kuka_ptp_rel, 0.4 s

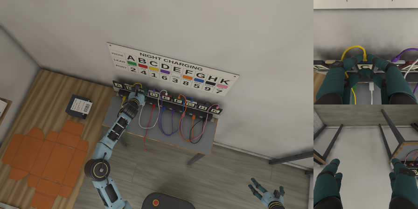R joints 27 75 21 132 -92 110 128, 390 -350 1056, 57 0 -82, 0 100 0, 112, tips 19 -66 131, 19 66 131, -19 66 131, -19 -66 131. L joints -51 136 38 73 101 -29 117, 723 372 998, 80 1 -60, 0 -100 -2, 5, tips 19 9 130, 19 -13 130, -19 -5 130, -19 5 130. Torso joints 568. Base. Camera 249 139 2227, 32 10 -94, 28 -96 0

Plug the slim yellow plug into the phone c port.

R: PTP_REL {A1 0.16, A2 0.40, A3 -0.57, A4 -0.22, A5 0.03, A6 -0.48, A7 -0.02}
L: PTP_REL {A1 -1.00, A2 0.44, A3 0.01, A4 -0.62, A5 0.06, A6 0.63, A7 0.10}
L: GRIP(0.0)
